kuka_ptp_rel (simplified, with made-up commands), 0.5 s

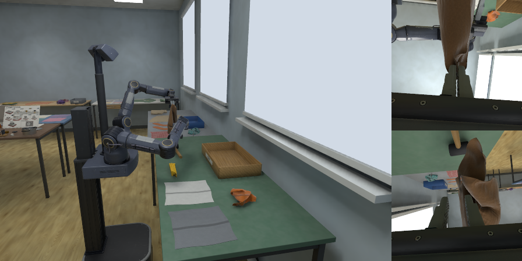R joints 23 90 89 91 -69 51 -32, 487 144 241, -3 89 -45, -100 -3 0, 26. L joints 52 24 40 80 35 93 -103, 453 244 414, 2 -95 -32, 100 2 -1, 2. Torso joints 594. Base. Camera 313 -1622 688, 17 95 -25, 99 -17 0

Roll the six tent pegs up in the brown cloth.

R: PTP_REL {A1 -1.63, A2 0.11, A3 -0.74, A4 -0.95, A5 -0.39, A6 -0.94, A7 0.47}
L: GRIP(0.0)
